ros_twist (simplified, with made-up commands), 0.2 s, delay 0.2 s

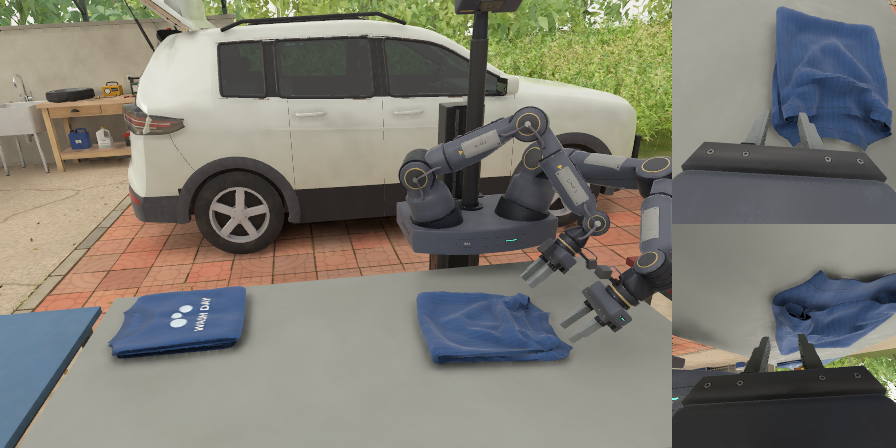R 337 46 78, -2 -71 -71, 99 -10 7, 40. L 576 28 77, -16 -69 -71, -99 14 8, 41. Base. Camera 1459 -561 747, -92 6 -38, 9 99 -5

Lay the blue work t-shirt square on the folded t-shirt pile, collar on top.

right_twist: {linear: {x: 0.011, y: -0.016, z: -0.017}, angular: {x: -0.12, y: -0.12, z: -0.04}}
right_gripper: {position: 0.047}
left_twist: {linear: {x: -0.008, y: -0.037, z: -0.016}, angular: {x: -0.04, y: 0.16, z: 0.04}}
left_gripper: {position: 0.047}
cmd_vel: {linear: {x: 0.000, y: 0.000}, angular: {z: 0.00}}
